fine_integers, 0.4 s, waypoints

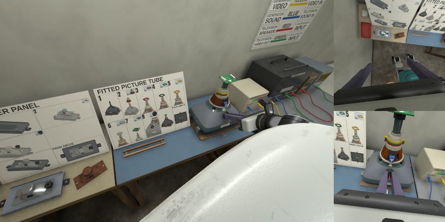R 313 -541 131, 75 -21 -62, -26 -97 1, 13. L 364 242 545, 0 0 -100, 0 -100 0, 128. Base. Head -36 46. Camera 136 -47 614, 56 -40 -72, -58 -81 0
31350,-54135,13147,27063,-3489,13002,1261,36377,24183,54495,31401,-16,-12,12800,0,0,0,-6222,8028

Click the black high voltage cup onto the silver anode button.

32133,-54304,12522,27115,-3536,12894,0,36374,24130,54509,31403,-16,-10,12800,-46,3,2,-6203,8025
